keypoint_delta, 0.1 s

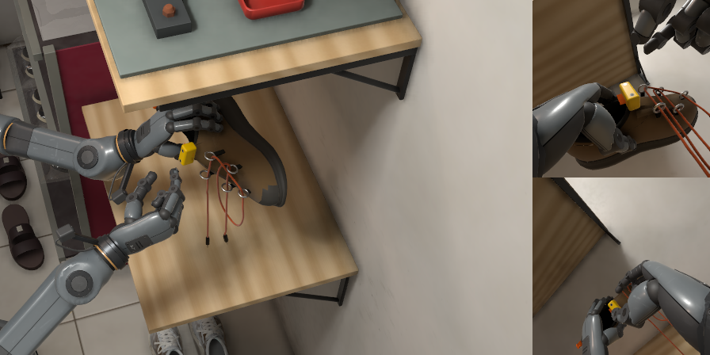R -108 1226 885, 20 -10 98, 93 -29 -22, 15, tips 14 24 123, 25 69 126, 6 44 75, -13 41 66. L -32 1253 1002, 98 18 8, -17 98 -7, 58, tips 17 -9 124, 27 -81 125, 6 -86 125, -16 -88 121. Camera 1558, 4 81 59, 100 -5 0

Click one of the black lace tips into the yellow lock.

R509504473510511499503517500t501500500i500499500m500500500r500500500 L501501502503483498497513495t506449483i500528494m500515498r494506500
